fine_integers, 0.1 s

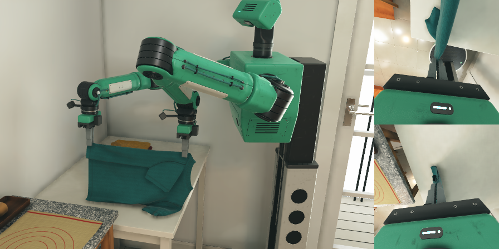R 714 -31 1020, 3 7 -100, -26 -96 -8, 4. L 337 73 1018, 2 9 -100, -25 -96 -9, 4. Base. Camera 406 1394 1586, -5 -95 -32, -100 5 3
71388,-3081,102037,-30380,4053,-251,361,33737,7271,101793,-30249,3907,-196,378,0,0,0

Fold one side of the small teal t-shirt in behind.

70520,-6515,99035,-30063,4016,-257,334,32825,3884,98855,-30011,3901,-250,144,-1,10,3
